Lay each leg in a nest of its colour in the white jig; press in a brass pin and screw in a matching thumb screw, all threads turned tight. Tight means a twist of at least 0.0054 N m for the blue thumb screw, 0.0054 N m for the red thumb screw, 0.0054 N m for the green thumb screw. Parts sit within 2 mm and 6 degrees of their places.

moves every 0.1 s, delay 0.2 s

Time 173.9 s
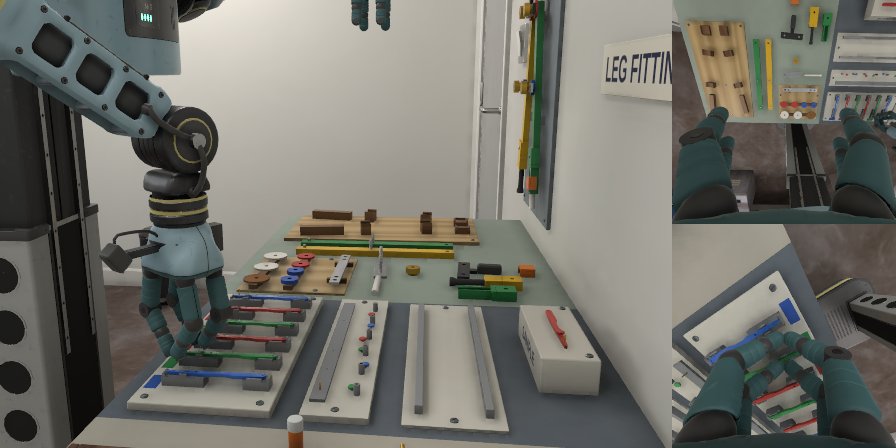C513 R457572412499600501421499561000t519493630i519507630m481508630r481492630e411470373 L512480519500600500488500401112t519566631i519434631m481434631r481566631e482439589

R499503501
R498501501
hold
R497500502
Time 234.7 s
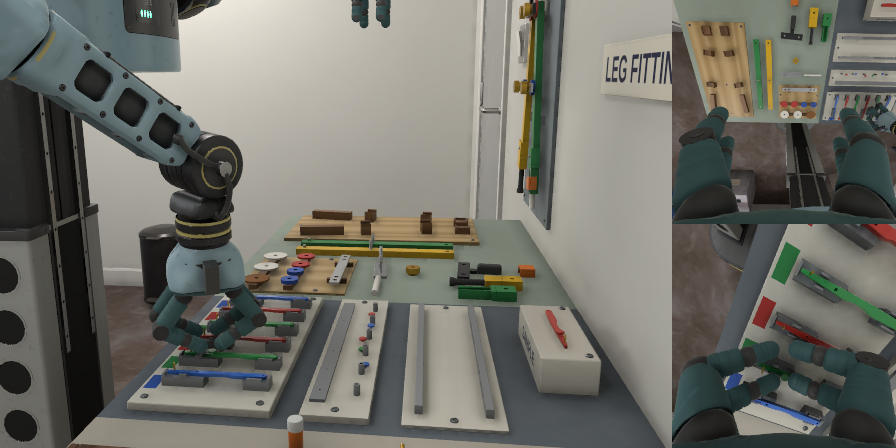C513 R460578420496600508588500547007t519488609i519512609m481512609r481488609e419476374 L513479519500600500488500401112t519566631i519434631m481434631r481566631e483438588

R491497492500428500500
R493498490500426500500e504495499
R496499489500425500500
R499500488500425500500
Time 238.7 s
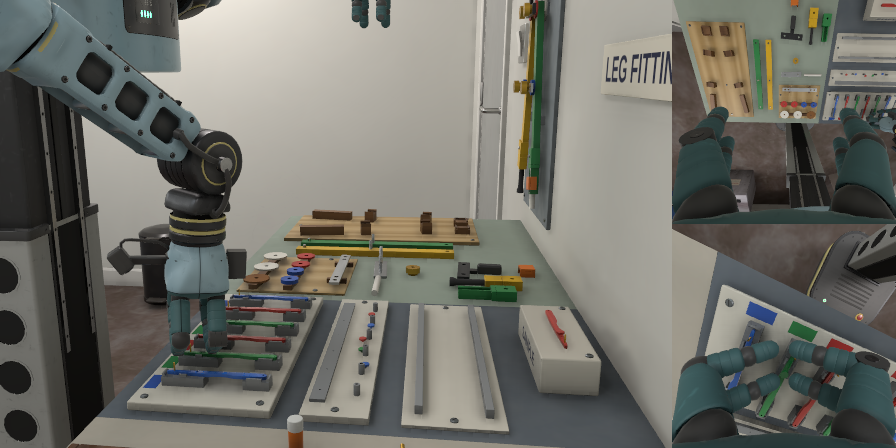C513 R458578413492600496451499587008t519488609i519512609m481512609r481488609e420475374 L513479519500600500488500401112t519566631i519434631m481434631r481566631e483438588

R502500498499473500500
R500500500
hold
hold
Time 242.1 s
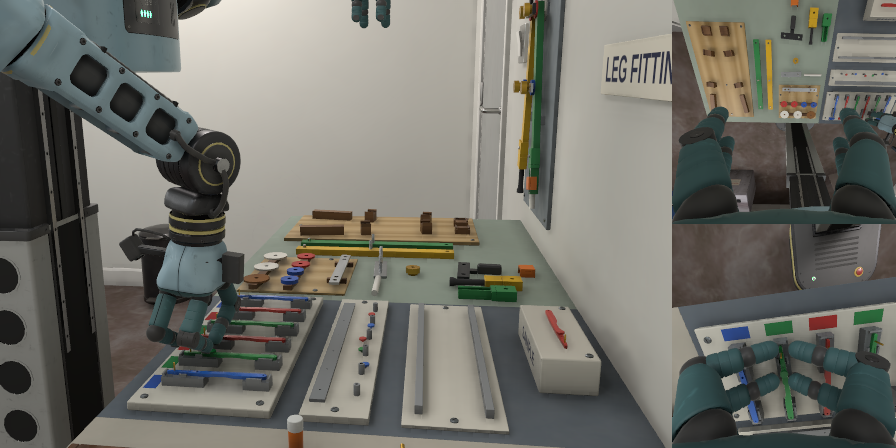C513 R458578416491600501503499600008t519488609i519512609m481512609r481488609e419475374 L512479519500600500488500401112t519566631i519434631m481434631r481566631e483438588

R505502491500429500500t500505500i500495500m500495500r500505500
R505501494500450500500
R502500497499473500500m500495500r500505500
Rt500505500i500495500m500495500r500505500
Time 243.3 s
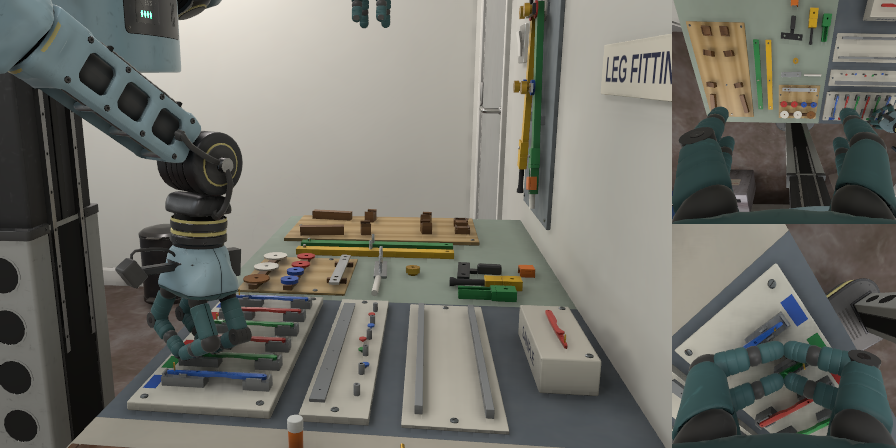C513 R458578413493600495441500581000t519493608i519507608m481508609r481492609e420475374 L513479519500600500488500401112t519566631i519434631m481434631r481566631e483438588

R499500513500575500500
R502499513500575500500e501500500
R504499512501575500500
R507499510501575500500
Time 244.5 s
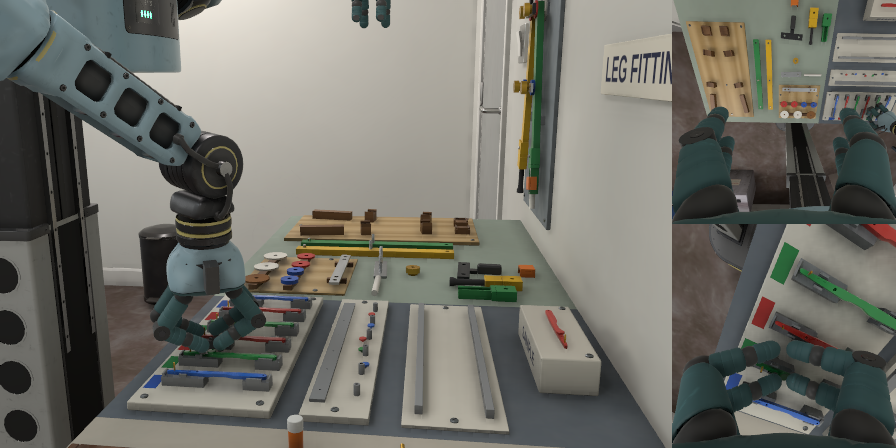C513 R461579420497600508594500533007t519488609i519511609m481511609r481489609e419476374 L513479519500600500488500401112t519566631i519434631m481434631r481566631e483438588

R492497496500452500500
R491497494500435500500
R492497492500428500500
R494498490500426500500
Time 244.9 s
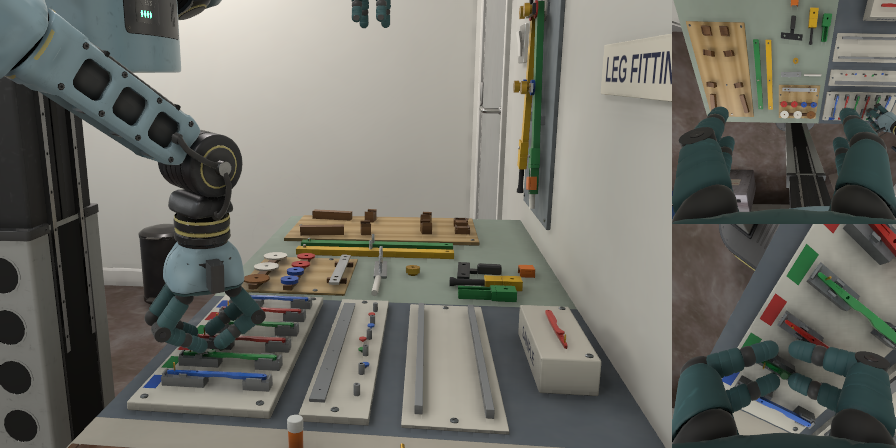C513 R459578419494600507578500562008t519488609i519512609m481512609r481488609e419476374 L513479519500600500488500401112t519566631i519434631m481434631r481566631e483438588

R496499489500425500500e505497500
R498500489500425500500
R501501489500425500500
R504501489500425500500
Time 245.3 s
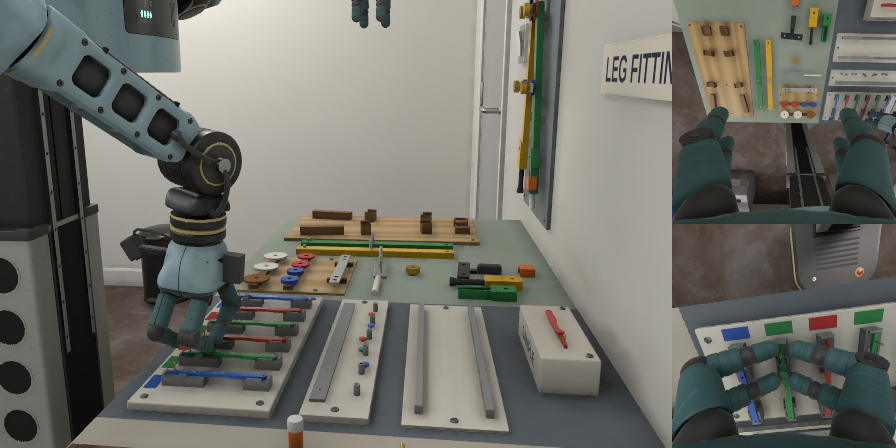C513 R458578416491600501503500600008t519488609i519512609m481512609r481488609e419475374 L512479519500600500488500401112t519566631i519434631m481434631r481566631e483438588

R505502491500429500500
R504501494499449499500
hold
hold
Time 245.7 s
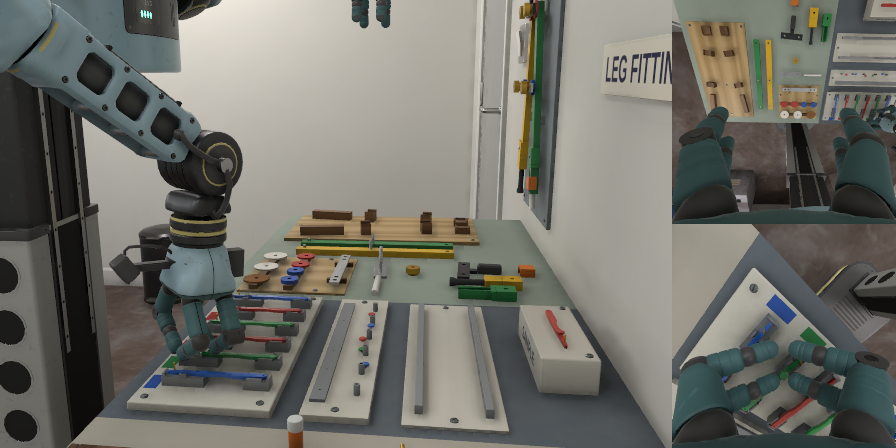C513 R459578412493600494427499568008t519488609i519512609m481512609r481488609e420475374 L513479519500600500488500401112t519566631i519434631m481434631r481566631e483438588

R500499501500498500500
hold
hold
R499500501
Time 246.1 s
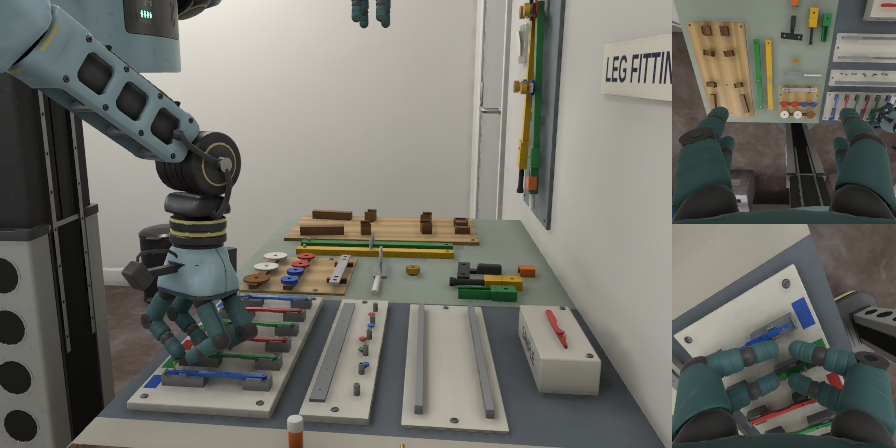C513 R460578411495600493418500557008t519488609i519512609m481512609r481488609e420475374 L512479519500600500488500401112t519566631i519434631m481434631r481566631e483438588

hold
hold
R499500501
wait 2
Rt500505500i500495500m500495500r500505500
hold
Rt500505500i500495500m500495500
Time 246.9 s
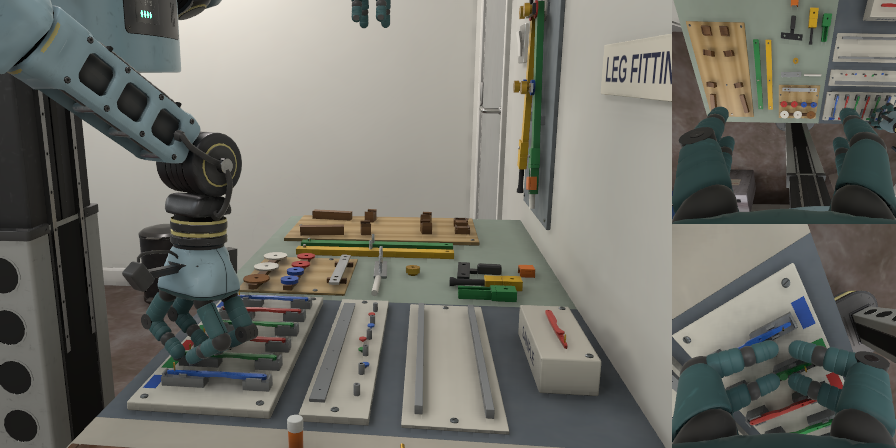C513 R460579411495600493418500557008t519488609i519512609m481512609r481488609e420475374 L513479519500600500488500401112t519566631i519434631m481434631r481566631e483438588

R499499501500504500500t500505500i500495500m500495500r500505500
R497500504500524500500t500501499i500498499m500498499r500501499
R494500507500547500500t500502498i500497497m500496497r500504497
R493501509500565500500t500500498i500499497m500498497r500502497
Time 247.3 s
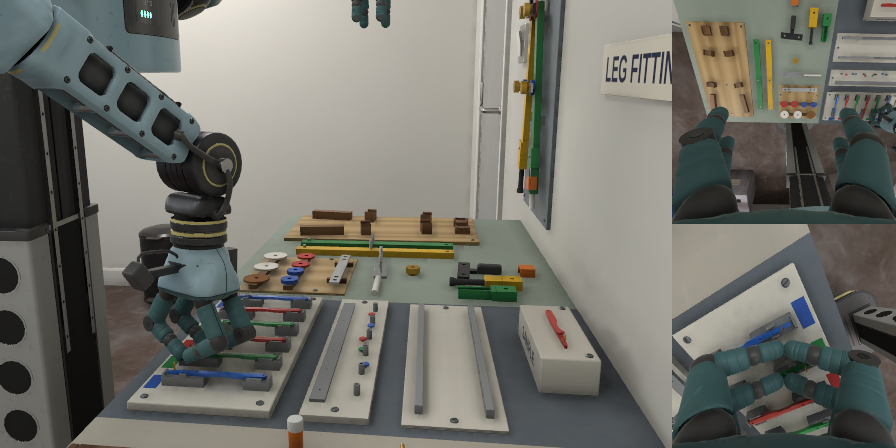C513 R459578412495600493420500560000t519494610i519507610m481507610r481492610e420475374 L512479519500600500488500401112t519566631i519434631m481434631r481566631e483438588

R494500511500572500500i500499498m500498498r500502498
R497500512500574501500
R499500513500575501500e502500500
R502500513500575500500
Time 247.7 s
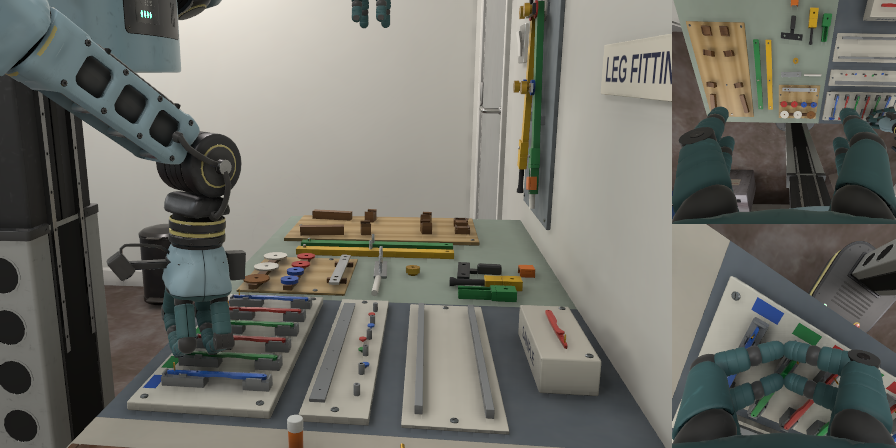C513 R458579415492600498479500598000t519493608i519507608m481508609r481492609e419476374 L513479519500600500488500401112t519566631i519434631m481434631r481566631e483438588

R505500511500575500500
R507500510500575500500
R507500508501571500500
R505500505501551500500t500499500i500501500m500500499r500501499
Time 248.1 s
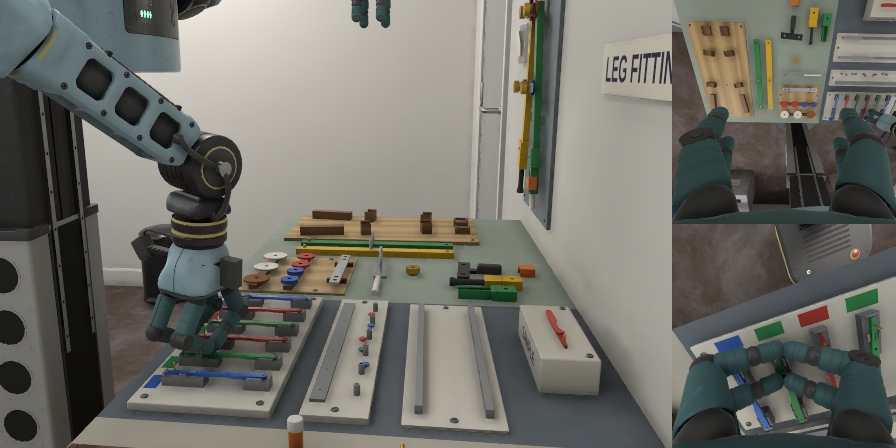C513 R459579419493600505562500578000t519493608i519507608m481508609r481492609e419476374 L513479519500600500488500401112t519566631i519434631m481434631r481566631e483438588

Rt500497500i500503500m500502500r500498500
R500500501500510500500t500495500i500505500m500504500r500496500
Rt500496501i500504501
Rm500504501
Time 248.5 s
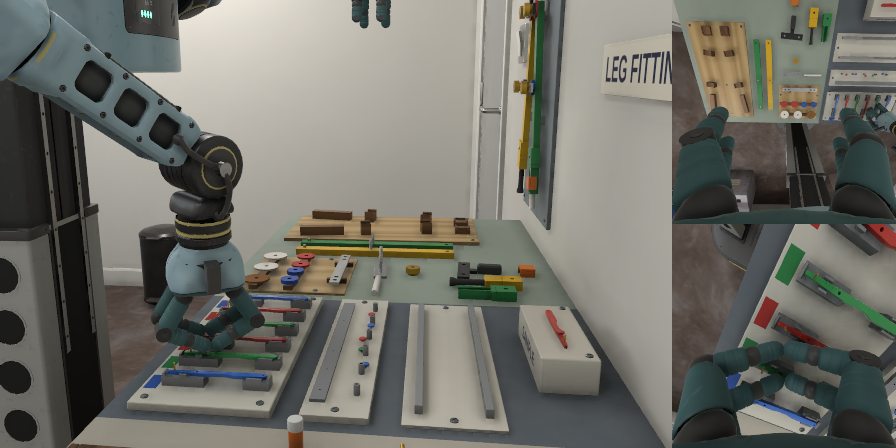C513 R461579420497600508594500534001t519491608i519508608m481509609r481491608e419477374 L513479519500600500488500401112t519566631i519434631m481434631r481566631e483438588

Rm500502500
Ri500501500
R499499500500496500500
R496498498500475500500
R493497496500452500500
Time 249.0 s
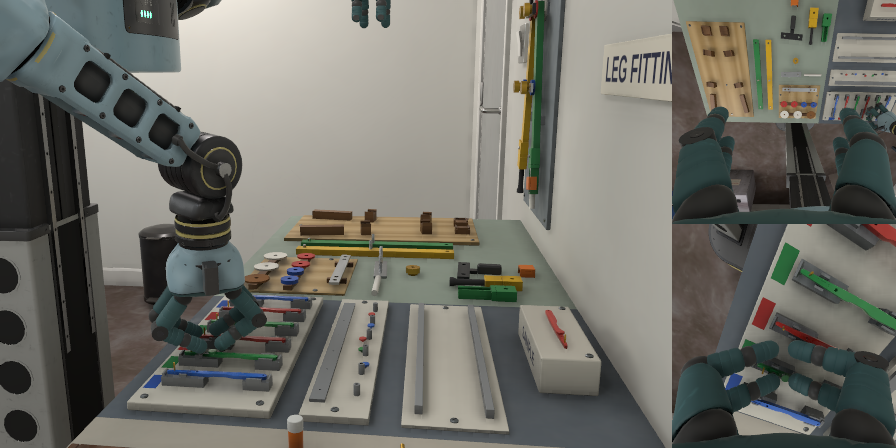C513 R461579420497600508594500533007t519488609i519512609m481512609r481488609e419477374 L513479519500600500488500401112t519566631i519434631m481434631r481566631e483438588

R491497494500435500500
R491497492500428500500
R493498490500426500500
R495499489500425500500e504495499
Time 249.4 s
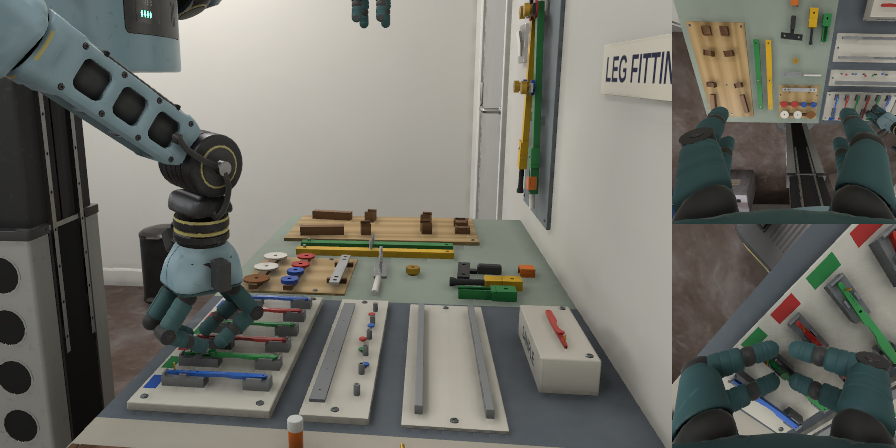C513 R458578418493600505555500584008t519488609i519512609m481512609r481488609e419476374 L513479519500600500488500401112t519566631i519434631m481434631r481566631e483438588

R498500488500425500500
R501501488499425500500
R504502489499425500500
R505502491500429500500t500505500i500495500m500495500r500505500
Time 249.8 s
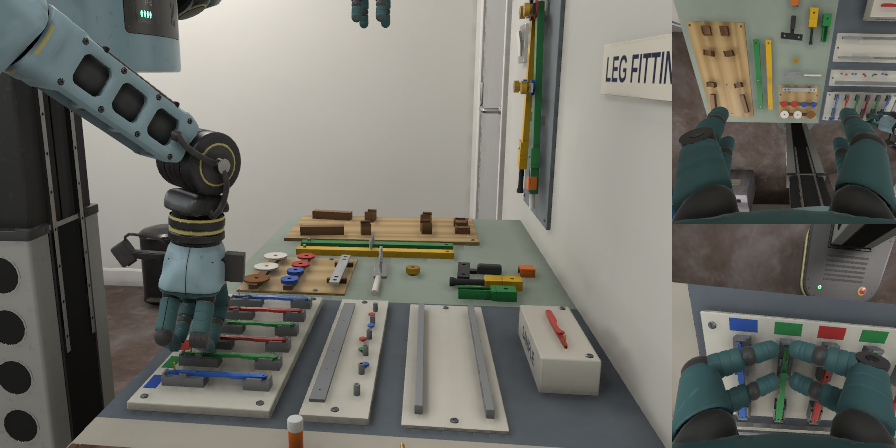C513 R457578415491600499481499598008t519488609i519512609m481512609r481488609e420475374 L513479519500600500488500401112t519566631i519434631m481434631r481566631e483438588

R505501495500450500500
R502500498500473500500t500505499i500495500m500495500
Rt500504499i500495500m500495500r500505500
Rt500501499i500499499m500499499r500501499
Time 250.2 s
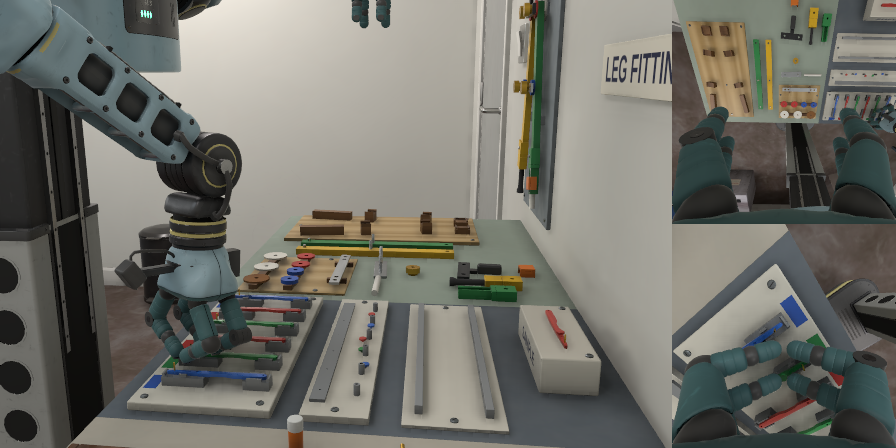C513 R459579411494600494420499560000t519492609i519508609m481509609r481492609e420475374 L513479519500600500488500401112t519566631i519434631m481434631r481566631e483438588

Rt500502499i500497498m500497498r500503498
R499500501500504500500t500501499i500499498m500498498r500502498
R497500504500525500500
R494500507499548500500
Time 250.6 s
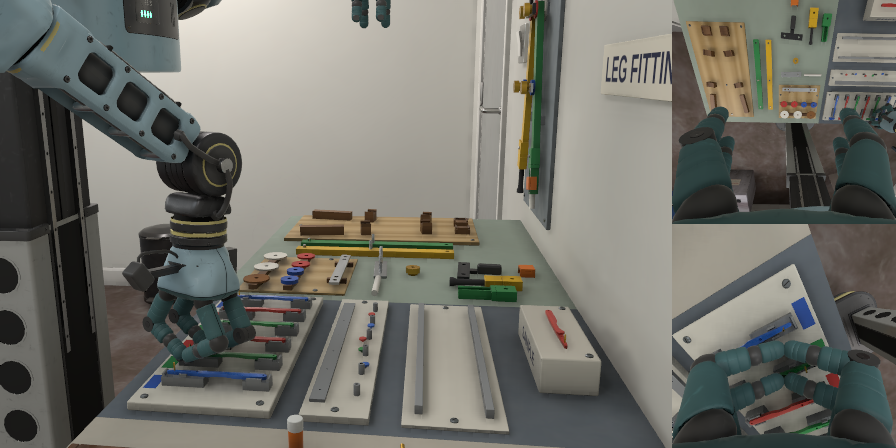C513 R459579411495600493418499557000t519494609i519507609m481508609r481492609e420475374 L512479519500600500488500401112t519566631i519434631m481434631r481566631e483438588

R494500510499565500500
R494500511500572500500
R497500512500574500500
R499500512500571500500
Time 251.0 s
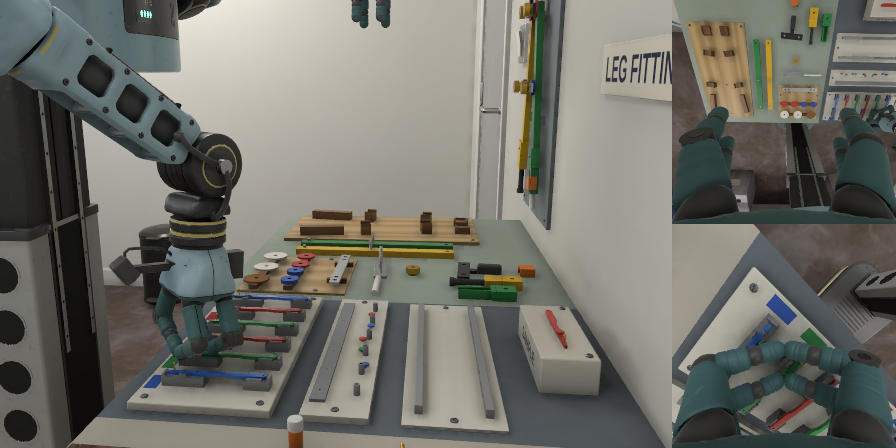C513 R458579414492600497469500595000t519494609i519507609m481508609r481492609e420476374 L513479519500600500488500401112t519566631i519434631m481434631r481566631e483438588

R499500509500551500500t500499499i500500499m500500499r500501499
Rt500496500i500503500m500502500r500498500
Rt500495500i500505500m500504500r500496500
Rt500495501i500504501m500504501
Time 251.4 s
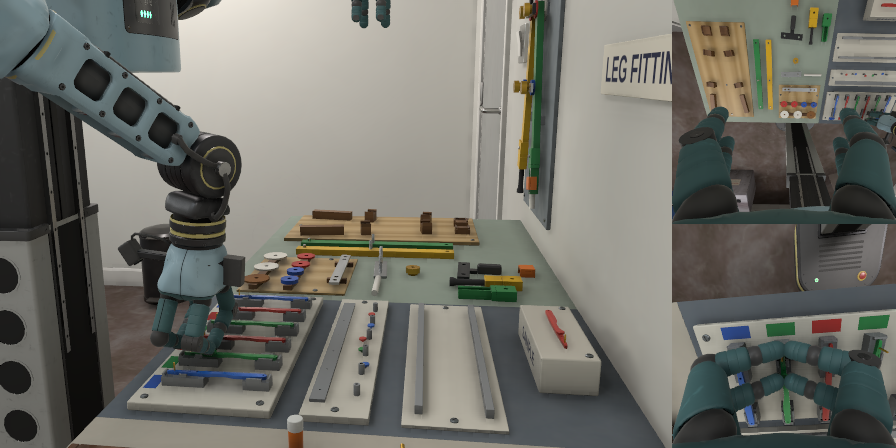C513 R458579417492600502530500595000t519493608i519507608m481508609r481492608e419476374 L512479519500600500488500401112t519566631i519434631m481434631r481566631e483438588

hold
R499499501500500500500
hold
Rt500498500i500503500m500502500r500498500
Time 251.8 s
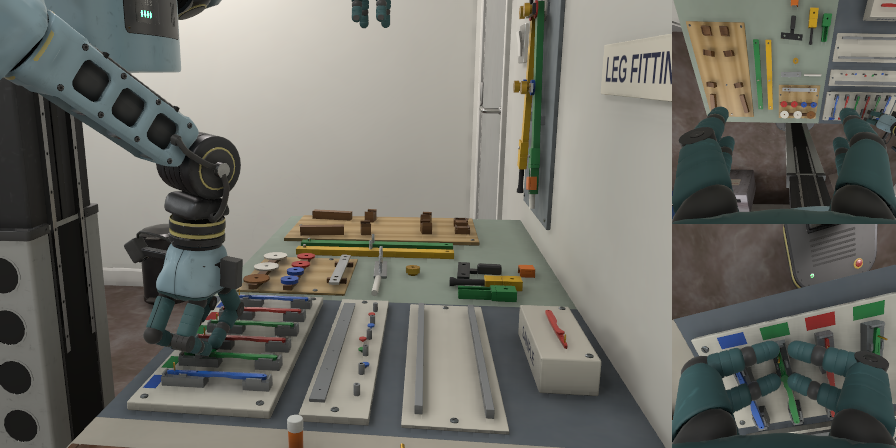C513 R457579417492600503534500594008t519488609i519512609m481512609r481488609e419476374 L512479519500600500488500401112t519566631i519434631m481434631r481566631e483438588

hold
R500499501i500502500
R500497501
R500496501
R499497500
hold
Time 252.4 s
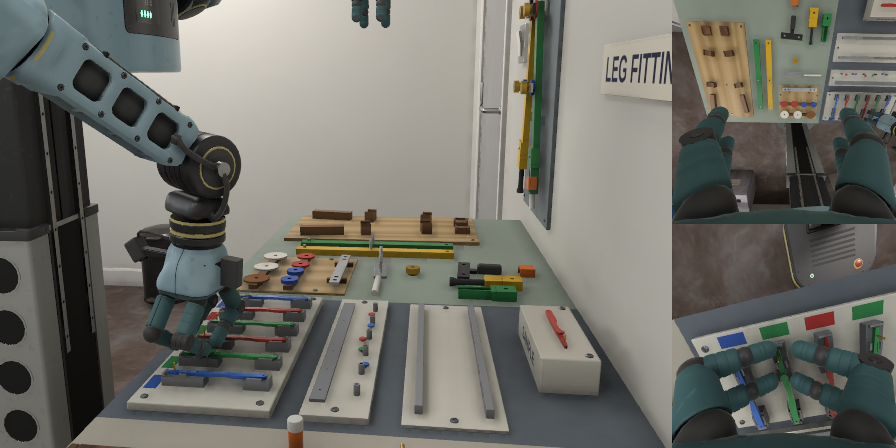C513 R458578417492600503534500594012t519486609i519514609m481514609r481487609e419476374 L513479519500600500488500401112t519566631i519434631m481434631r481566631e483438588

hold
hold
hold
R508493500500494500500t500498500i500502500m500502500r500498500
R519488498500487500500e512498501
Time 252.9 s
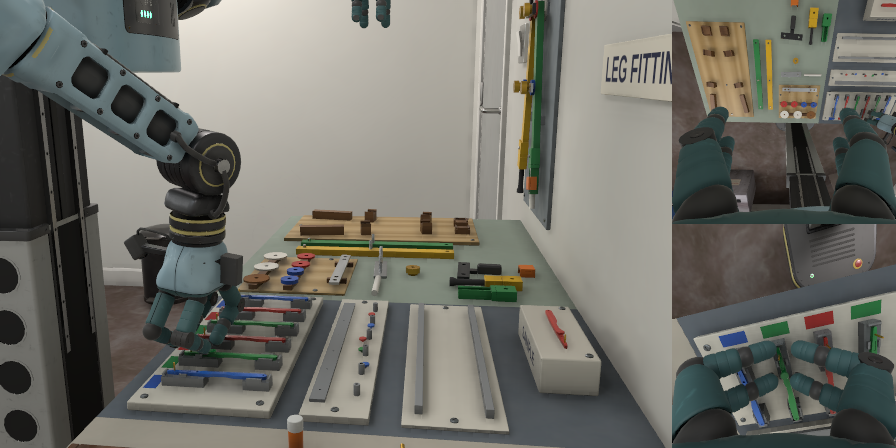C513 R458578417492600503534500594012t519486609i519514609m481514609r481486609e418476374 L513479519500600500488500401112t519566631i519434631m481434631r481566631e483438588

R537488495500475500500
R552492493500466500500
R563497491500459500500
R567500491500457500500
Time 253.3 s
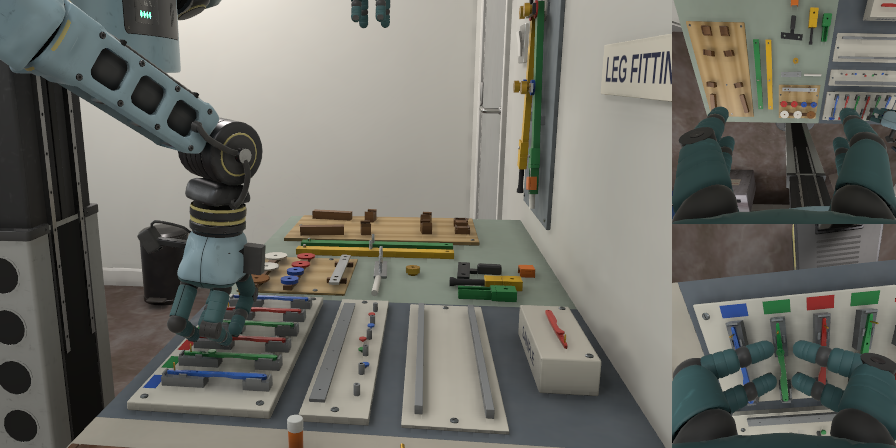C513 R468575416491600501511500599015t519484609i519516609m481515609r481485609e424476375 L512479519500600500488500401112t519566631i519434631m481434631r481566631e483438588

R567502491500457500500
R565505492500459499500
R553510493499466499500
R539513496499475498500
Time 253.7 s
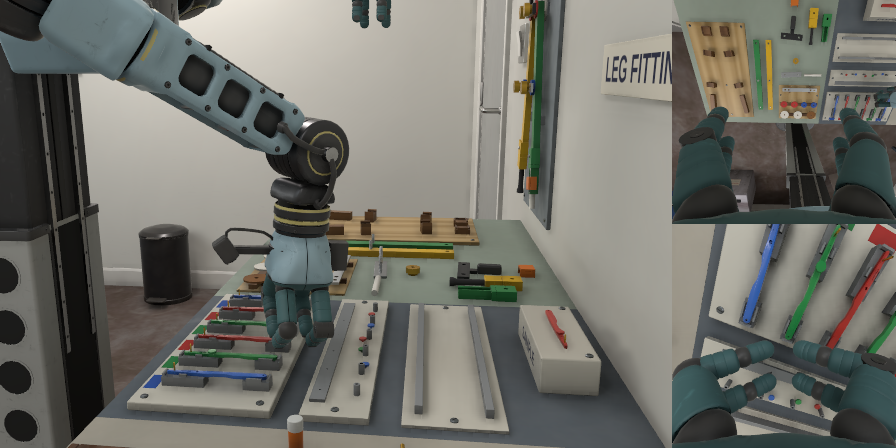C513 R491576412491600497462499592016t519484609i519516609m481516609r481485609e439481381 L513479519500600500488500401112t519566631i519434631m481434631r481566631e483438588

R522510498499485498500
R510506499
hold
hold
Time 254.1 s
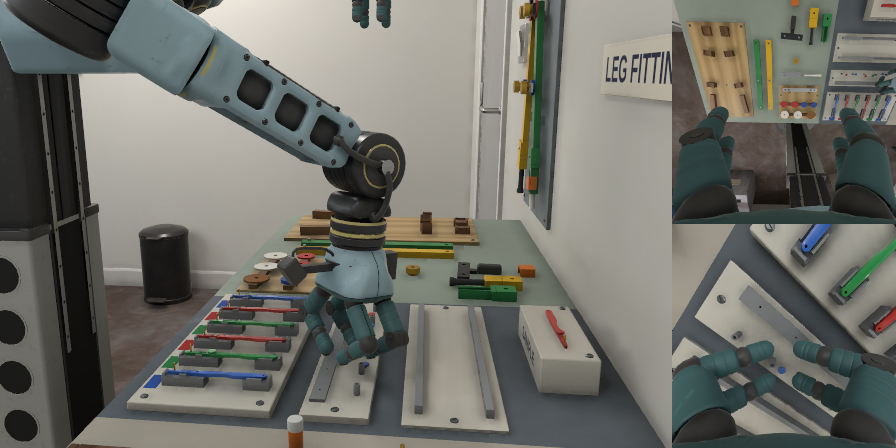C513 R502579411493600495442500581016t519484609i519516609m481516609r481485609e446484386 L513479519500600500488500401112t519566631i519434631m481434631r481566631e482438589

R499500501500500500500
R499499501
hold
hold
hold
